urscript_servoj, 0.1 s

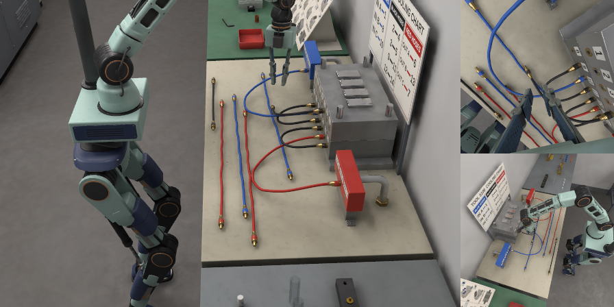R joints -20 39 -1 81 -7 64 -50, 560 155 148, -3 -14 -99, 95 -30 1, 24. Torso joints 387. Base. Camera 384 -1483 1095, 0 79 -61, 100 -2 -3
servoj([-0.3564, 0.6767, -0.0188, 1.4201, -0.1190, 1.1205, -0.8678])
rq_move(211)
set_torso([0.387])
set_base([0.000, 0.000, 0.0000])

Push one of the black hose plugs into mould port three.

servoj([-0.4138, 0.6783, 0.0144, 1.4408, -0.1837, 1.1111, -0.9418])
set_base([0.000, 0.000, -0.0001])
